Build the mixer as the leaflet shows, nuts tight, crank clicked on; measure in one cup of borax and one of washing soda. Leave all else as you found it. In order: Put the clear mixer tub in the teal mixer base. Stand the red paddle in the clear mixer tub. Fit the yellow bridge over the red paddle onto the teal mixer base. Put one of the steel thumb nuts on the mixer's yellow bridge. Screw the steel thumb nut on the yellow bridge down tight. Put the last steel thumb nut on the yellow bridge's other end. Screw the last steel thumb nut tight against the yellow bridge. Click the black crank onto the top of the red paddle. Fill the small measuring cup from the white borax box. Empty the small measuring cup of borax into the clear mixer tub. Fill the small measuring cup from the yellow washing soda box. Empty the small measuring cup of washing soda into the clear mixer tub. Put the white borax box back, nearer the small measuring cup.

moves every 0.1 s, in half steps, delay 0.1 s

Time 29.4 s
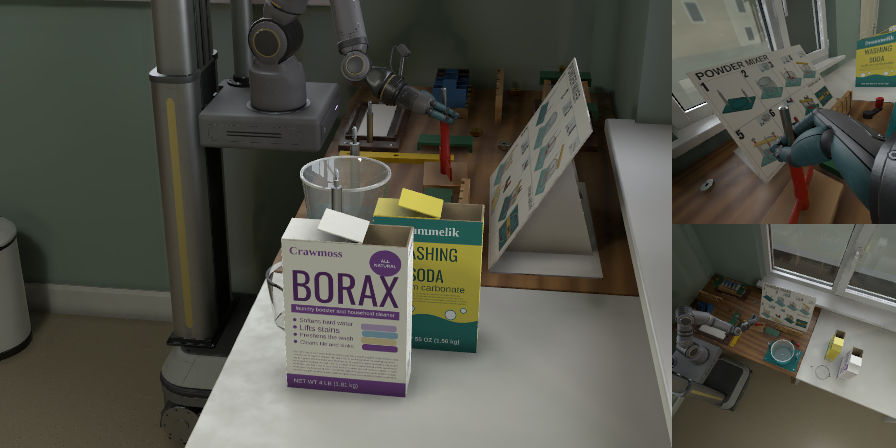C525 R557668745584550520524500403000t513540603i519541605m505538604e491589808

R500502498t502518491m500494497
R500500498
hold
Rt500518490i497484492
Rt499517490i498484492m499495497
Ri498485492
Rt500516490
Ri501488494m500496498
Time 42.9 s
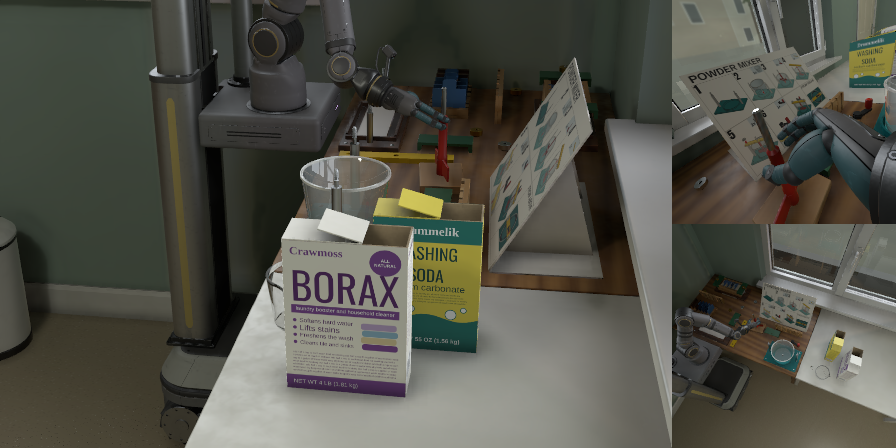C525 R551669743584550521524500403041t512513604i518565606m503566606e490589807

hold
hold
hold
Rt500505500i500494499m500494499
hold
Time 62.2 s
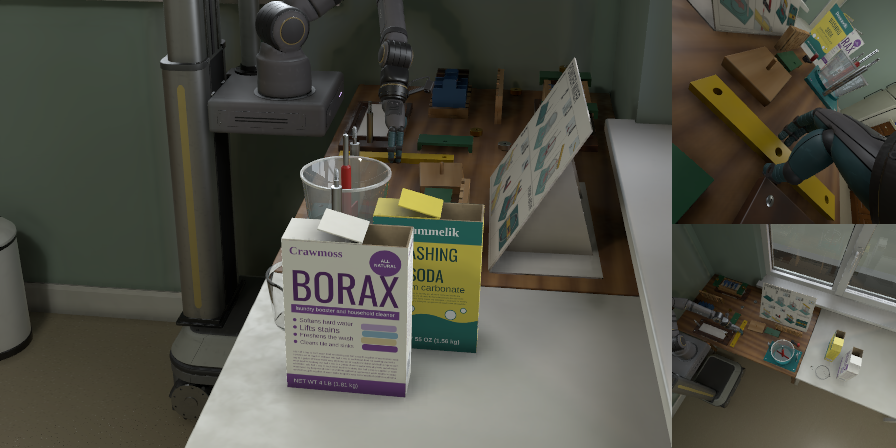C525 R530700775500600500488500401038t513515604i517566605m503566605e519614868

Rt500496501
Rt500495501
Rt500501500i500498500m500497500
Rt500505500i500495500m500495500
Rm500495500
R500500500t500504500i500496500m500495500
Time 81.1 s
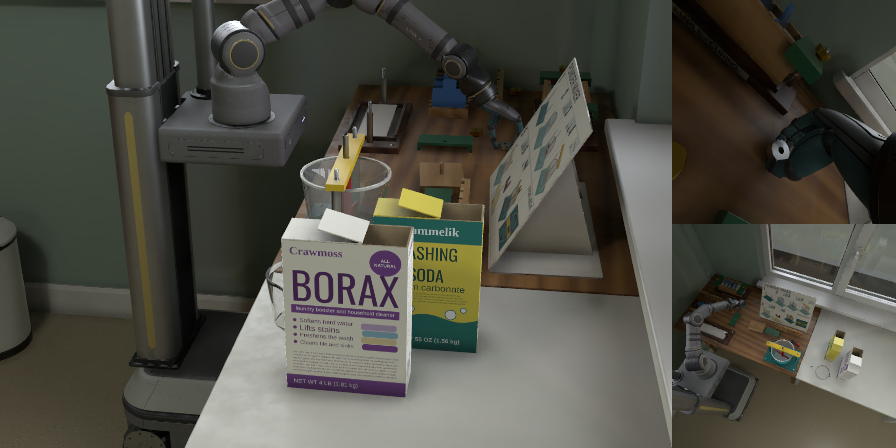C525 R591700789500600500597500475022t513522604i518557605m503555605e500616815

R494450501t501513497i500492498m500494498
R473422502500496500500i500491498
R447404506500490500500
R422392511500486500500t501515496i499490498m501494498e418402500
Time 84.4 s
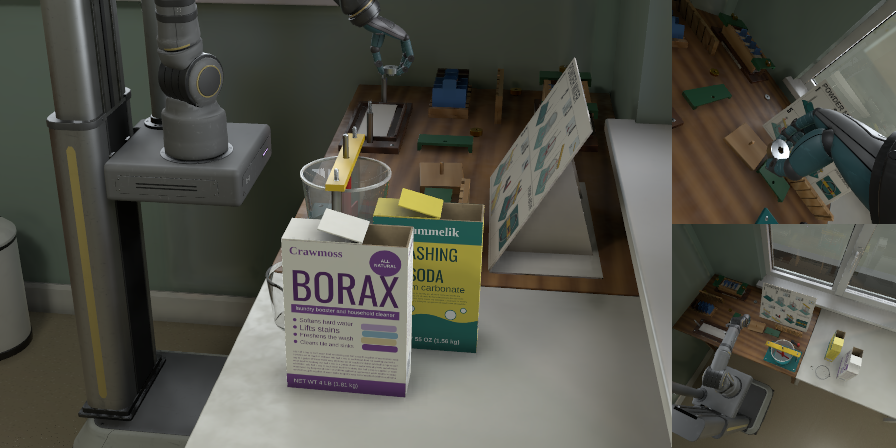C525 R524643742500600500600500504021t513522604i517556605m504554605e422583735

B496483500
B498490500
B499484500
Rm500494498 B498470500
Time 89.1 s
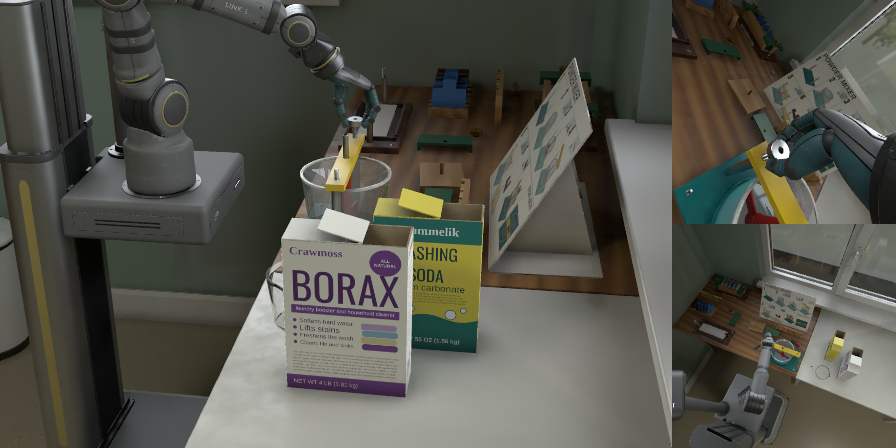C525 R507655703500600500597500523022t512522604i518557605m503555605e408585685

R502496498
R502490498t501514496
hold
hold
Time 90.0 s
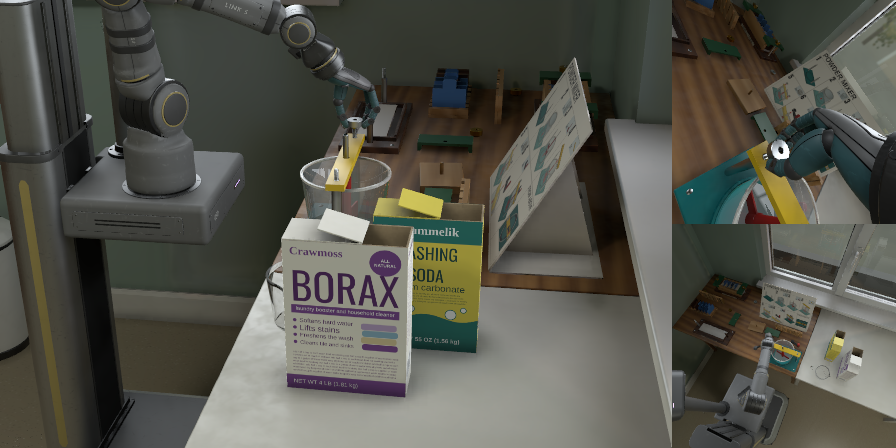C525 R507655703500600500597500523022t512522604i518557605m503555605e408585685

Rt501514496i500491497
R500498498i499492498
hold
hold
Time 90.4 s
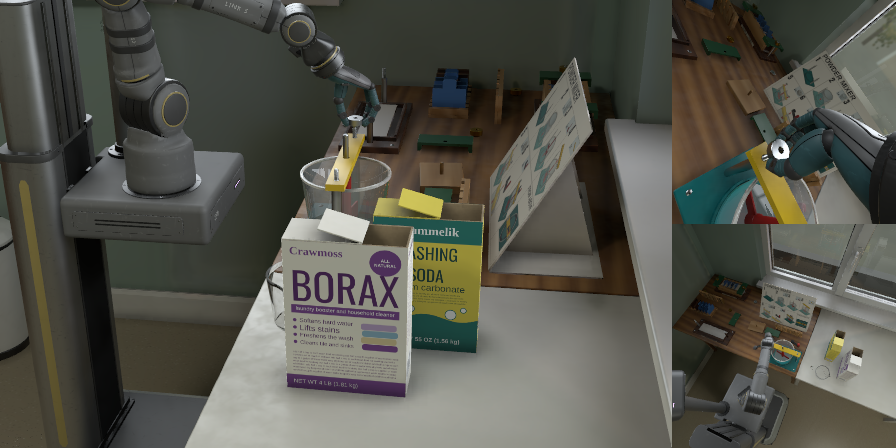C525 R507655703500600500597500523021t512522604i518557605m504555605e408585685

R500502500
R500506500
R498510500
R500512498
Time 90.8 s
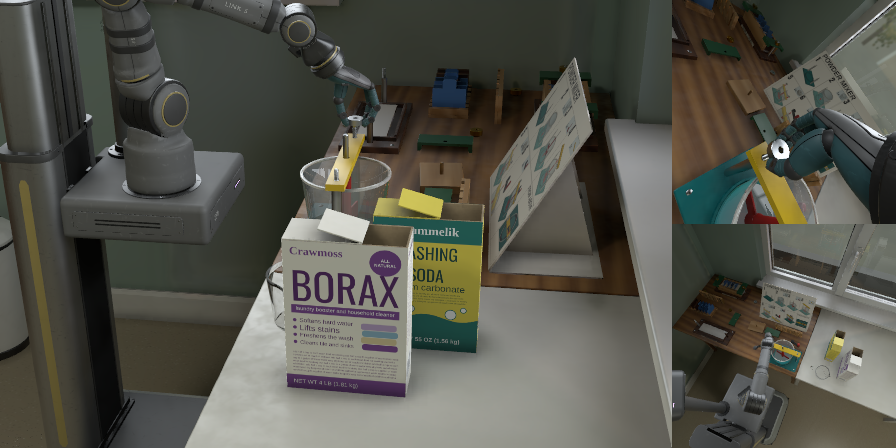C525 R507655703500600500597500524022t512522604i517557605m504555605e408585685

R500514498
R502516498t502514496i500491497
R500516500
R500516498
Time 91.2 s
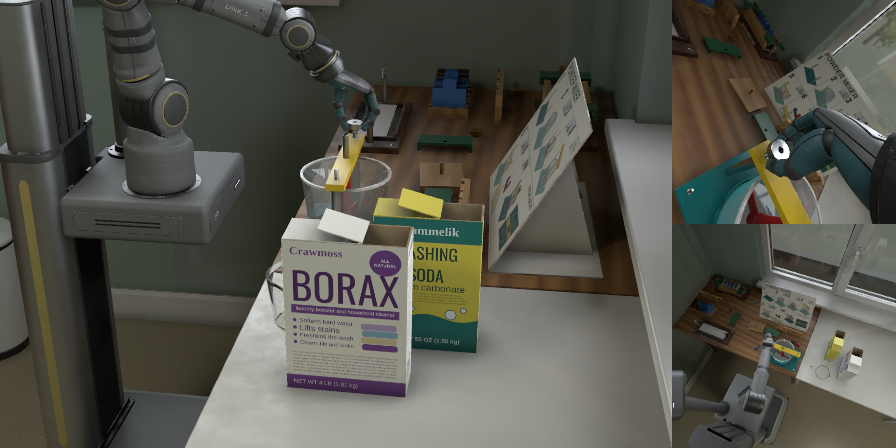C525 R507657703500600500597500524021t513522604i518557605m504555605e408584685

R500512498
R502508498
R502504500
hold
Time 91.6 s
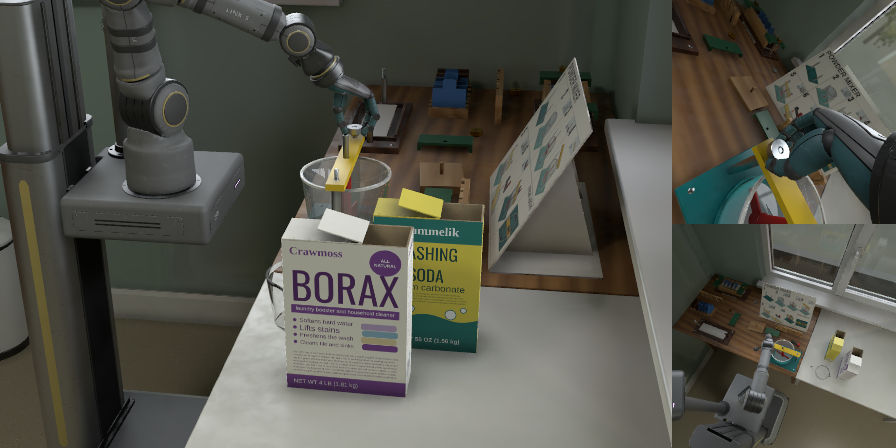C525 R507659703500600500597500523021t513522604i518557605m504554605e409584685

Rt501516496i499491498
R502500500t501518495i499490498
hold
Rt502518495i500490497
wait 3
R500500500500508500500t502520493i499489496m500494498
R502498500500520500500t502520494
R502498500500552500500i499489497
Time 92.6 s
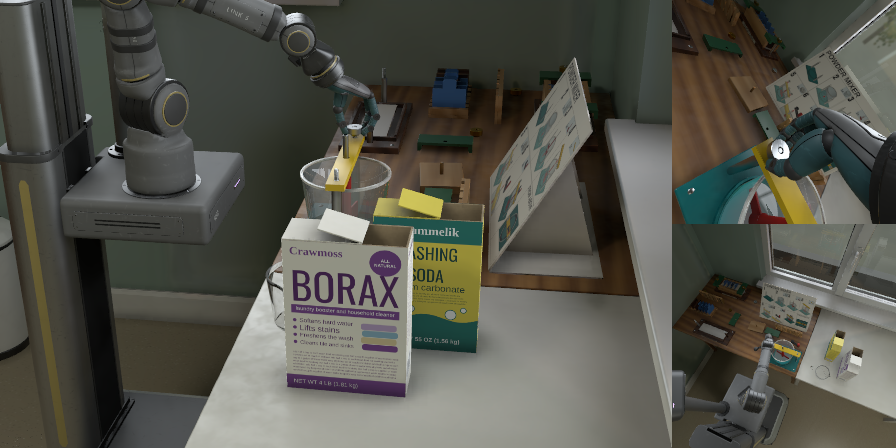C525 R507659703500600500597500523021t513522604i518556605m503554605e409584686

R502500500500582500500t502516496i499491498m500495499
R502500498500610500500t503515496i499492498m500496499
R504502499500622500500t503517495i499490497m500495498
R504502499500630498500t503515496i500491497
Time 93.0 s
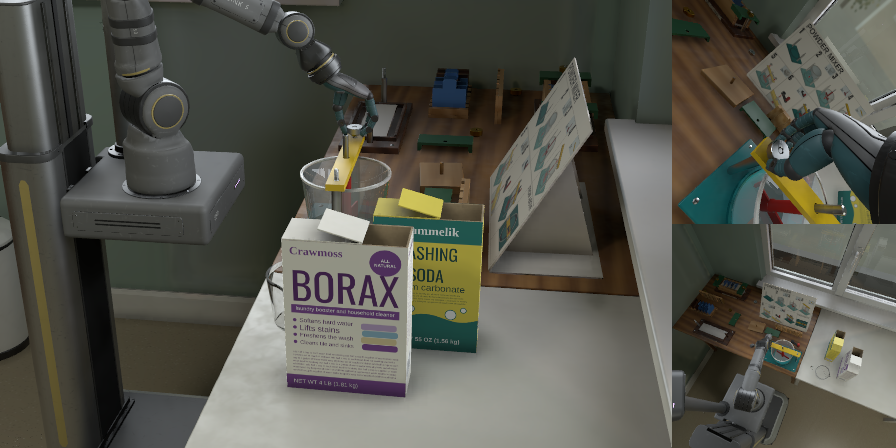C525 R506659703499600500598501481021t512522604i518557605m503555606e409581699

R505500497500634498500t502517495i500489497
R505500497499638496500t502519494i499489497m501495498
R505500497498638498500t503520494
R505500497498638498500
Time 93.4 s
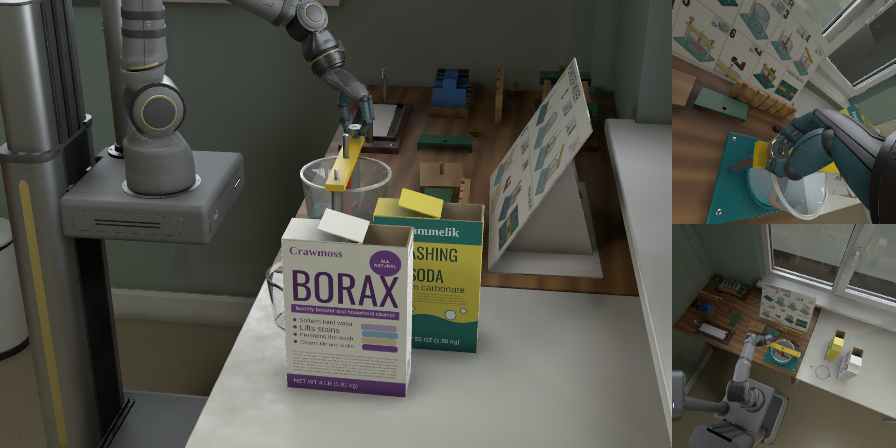C525 R507659702499600500562501422021t512521604i518555605m503554605e420581706

R505500497500638500500i500490497
R503500497500638500500e609532545
R503500495500640500500
R503500497500638500500
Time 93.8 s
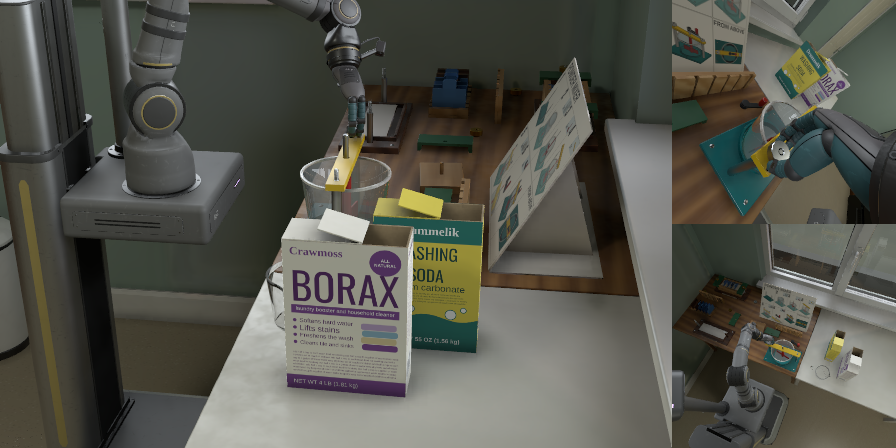C525 R507659702500600500494500400021t510521604i518555605m503554605e436585712

R503500495500638500500
R501500494500638500500t507521493
R501500494500636500500
R501500494500610500500
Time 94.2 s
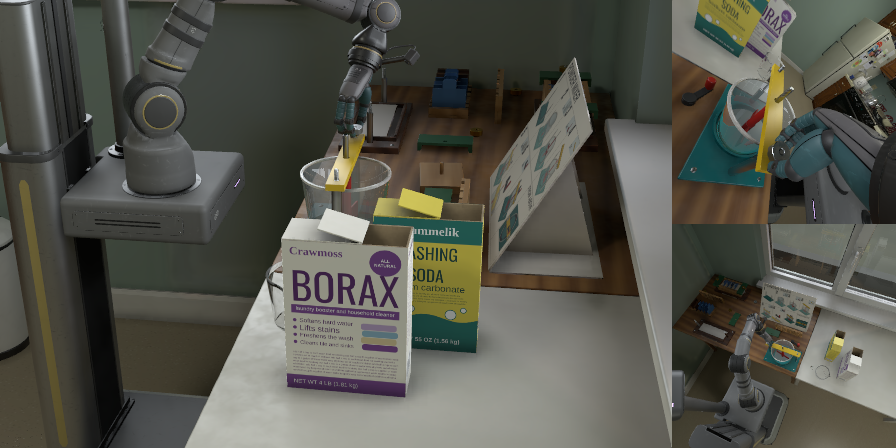C525 R506659702500600500428500430021t509521604i518555605m503554605e450592715

Rt509521493m500494498
R503500495502532500500
hold
hold
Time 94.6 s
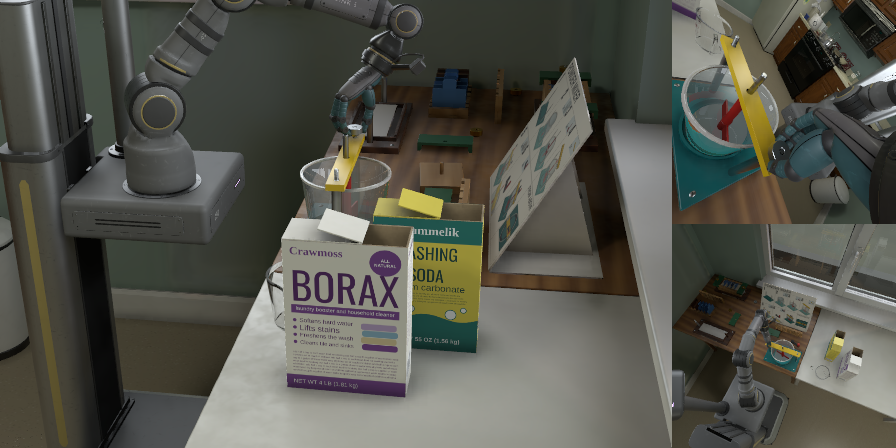C525 R506659702500600500407500462021t511522604i518555605m503555605e454595714

R501500494500502500500
hold
hold
R501500494500492500500t507518495i499490497m501495498
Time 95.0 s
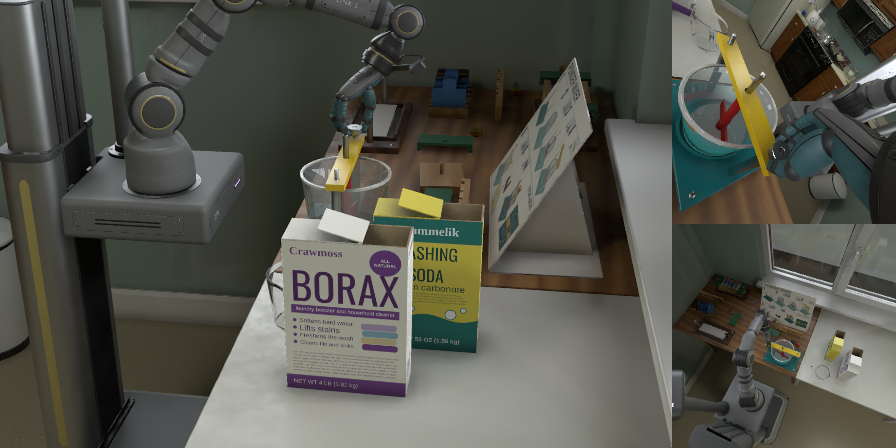C525 R506659702500600499407499463021t511522604i518556605m503555605e454595714

R501500496500478498500t503508498i499496499m500498499
R503500497502440498500t500499500i500501500m500501500
R502500498502402498500
R502498500502372500500t500499500i501502500m500502500
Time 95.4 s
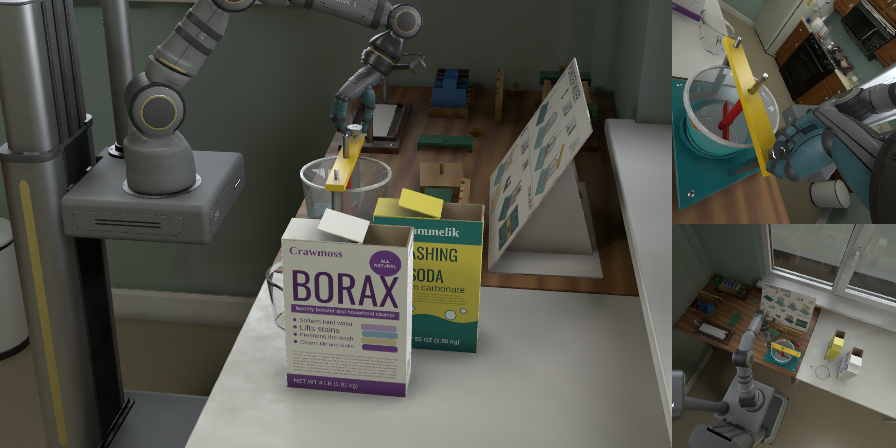C525 R507659702500600499414500449024t511520604i518557605m502556605e451593715

R502498502500358500500t500499500i500502500m500502500
R502498502500352500500t500498500i500503500m500503500
R500498502500352500500i500501500m500502500
R500498502500352500500
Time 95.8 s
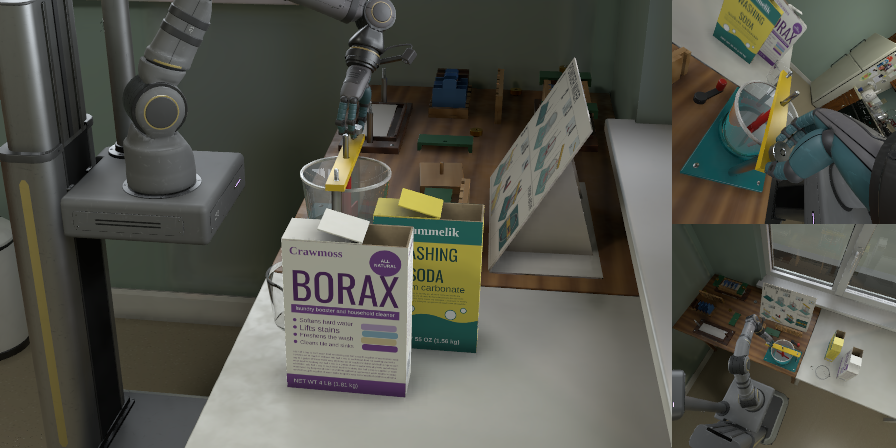C525 R507659702500600500470500404029t511517604i518559605m502559605e437586713

R500498502500352500500m500501500
R500498502500352500500t501500500i500501500m501501500
R498500502500352500500m501501500
R498500502500352500500
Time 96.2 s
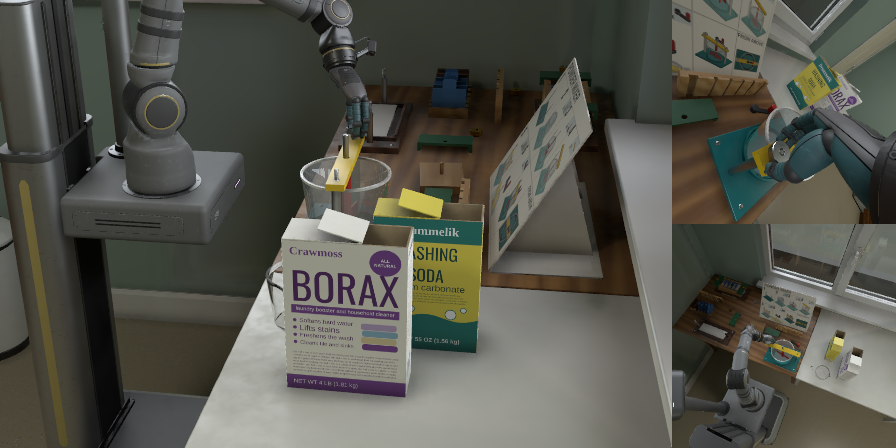C525 R507659703500600500547501412030t512517604i518560605m503560605e420581706

R498500502500354498500
R500498500500360498500t500501500e438506439
R500496498501368496500
R503494497499370496500
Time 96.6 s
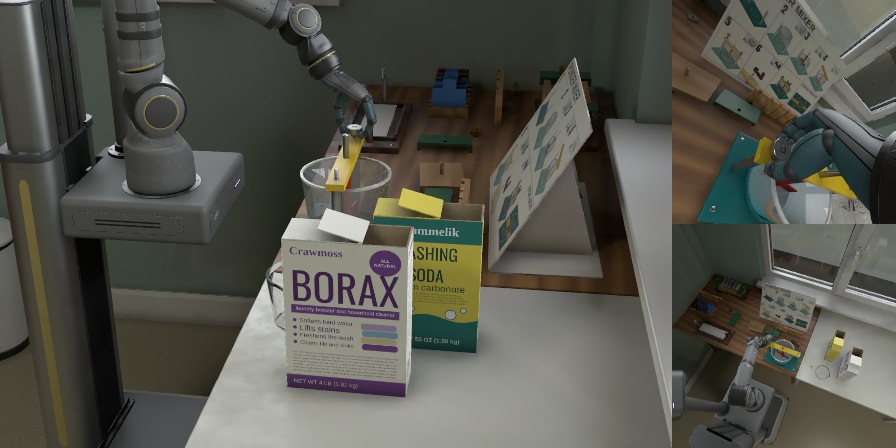C525 R506660703499600501592501461031t512517604i518560605m503560605e410581700

R503496497498368498500e508534366
R501498496498362498500
R501504496500356500500
R498510498500352502500
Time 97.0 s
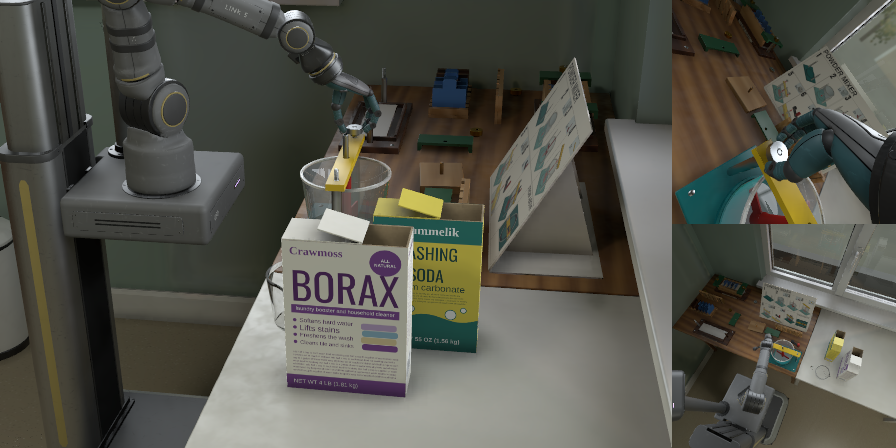C525 R506658703501600500592500538030t512518604i518560605m503560605e410588675

R500512498500350502500
R500510498500350502500
R500508498500352500500
R500504498500352500500
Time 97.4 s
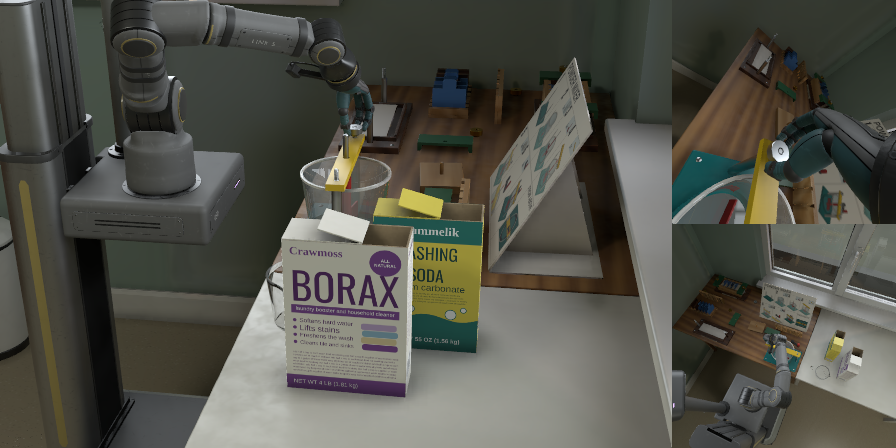C525 R506659703500600500537500593030t512518604i518560605m503560605e427605656

R500504498500352500500
R500502498500352500500
R500500498500352502500
R500498498500376502500
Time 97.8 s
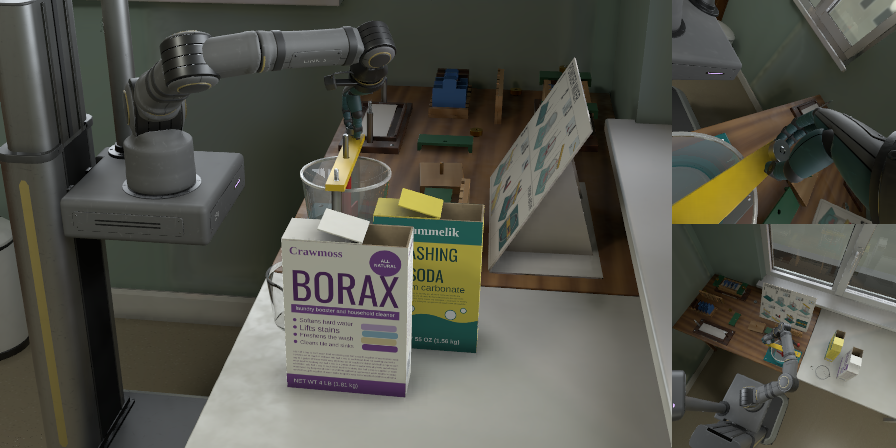C525 R506659702500600501460500592030t512518604i518560605m503560605e447616657

R500498498498418502500
R500498500498460500500
hold
hold
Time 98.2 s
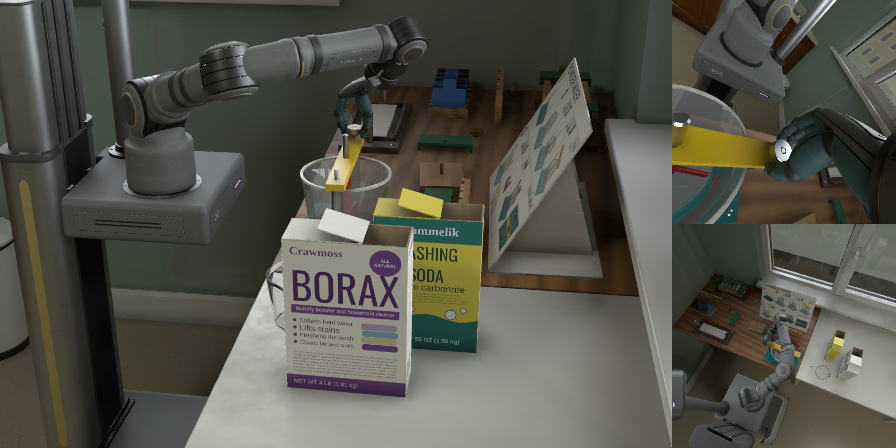C525 R506659702500600500424500565030t512518604i518560605m503560605e455619662

hold
hold
R500498498
R500498498500504500500t500505500i500496500m500495500
R498496498500512500500
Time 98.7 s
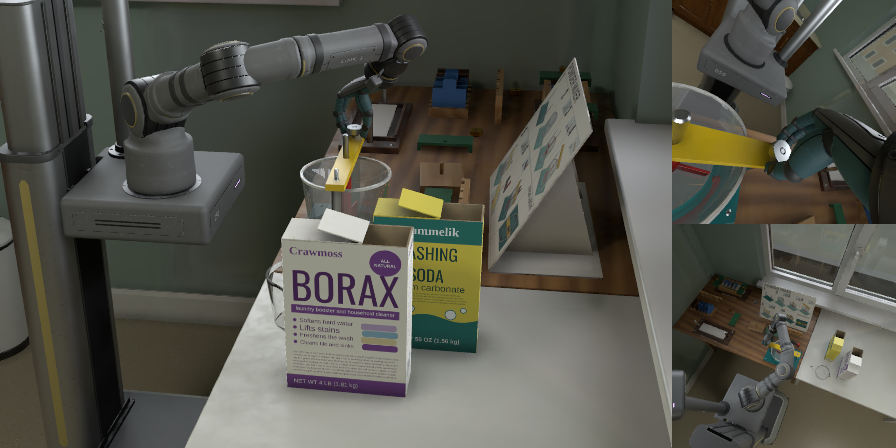C525 R506659702500600500424500565028t512519604i518559605m503559605e455619662

R498496498500538500500m500495500
R498496498500578500500t501500500i500501500m500499499
R500498498500614498500t501508498i499496499m500497498
R500498500500636498500t502515496i499491498m500494498
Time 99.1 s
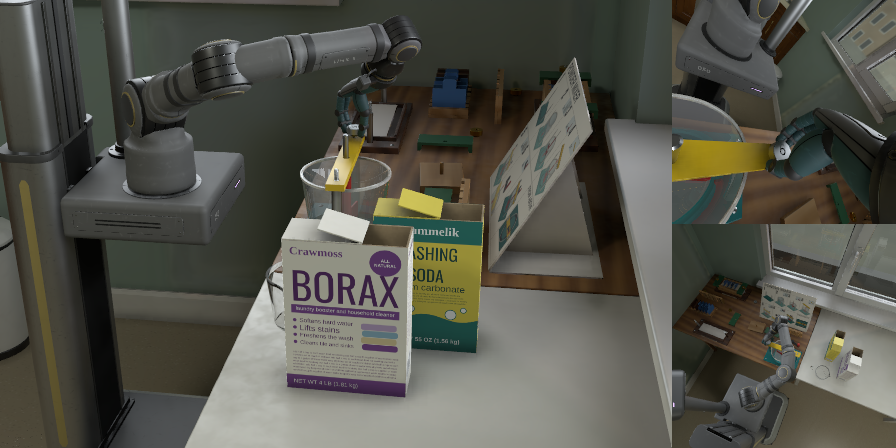C525 R506659702500600499440500580025t512521604i518558605m503558606e452618660

R500498500502646500500t502519494i499488497m500491497
R502498500502648500500
R502498500502648500500i499488496m501491497
R502498500502648498500
